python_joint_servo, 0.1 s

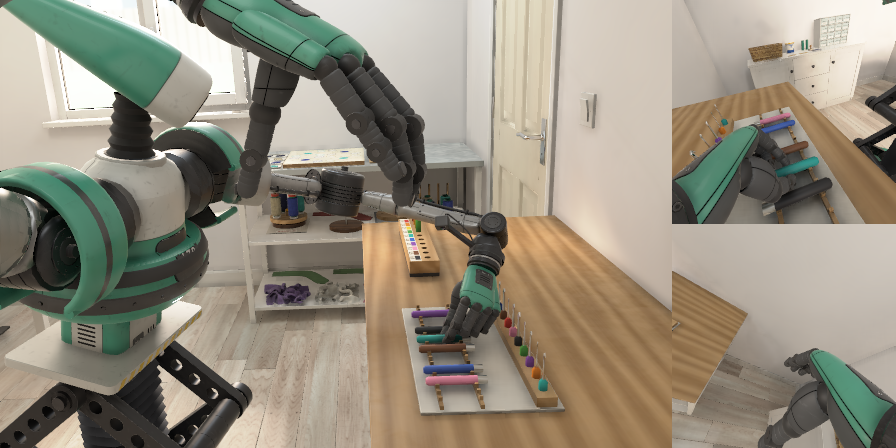R joints 8 121 31 90 114 -79 16, 482 -387 434, 0 0 -100, 100 0 0, 96, tips 15 -12 123, 21 106 124, 4 106 125, -13 107 122, -28 104 102. L joints 79 44 -77 62 128 -84 -58, 519 194 25, -45 -19 -87, -24 97 -9, 4, tips 15 -33 125, 16 -60 126, 7 -44 74, -10 -40 66, -21 -39 60. Torso joints 201. Base. Camera 600 -780 522, -26 92 -28, 97 26 -5
right.servo_j([0.144, 2.110, 0.546, 1.569, 1.991, -1.379, 0.272])
right.gripper.move(0.096)
right.move_thumb(0.015, -0.012, 0.123)
right.move_index(0.021, 0.106, 0.124)
right.move_middle(0.004, 0.106, 0.125)
right.move_ring(-0.013, 0.107, 0.122)
right.move_little(-0.028, 0.104, 0.102)
left.servo_j([1.374, 0.764, -1.345, 1.074, 2.237, -1.463, -1.010])
left.gripper.move(0.004)
left.move_thumb(0.015, -0.033, 0.125)
left.move_index(0.016, -0.060, 0.126)
left.move_middle(0.007, -0.044, 0.074)
left.move_ring(-0.010, -0.040, 0.066)
left.move_little(-0.021, -0.039, 0.060)
torso.move(0.201)
base.move(0.000, 0.000, 0.000)

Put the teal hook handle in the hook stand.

left.servo_j([1.375, 0.766, -1.344, 1.078, 2.237, -1.463, -1.008])
left.gripper.move(0.000)
left.move_thumb(0.015, -0.042, 0.122)
left.move_index(0.017, -0.050, 0.123)
left.move_middle(0.007, -0.044, 0.071)
left.move_ring(-0.010, -0.040, 0.063)
left.move_little(-0.021, -0.039, 0.057)
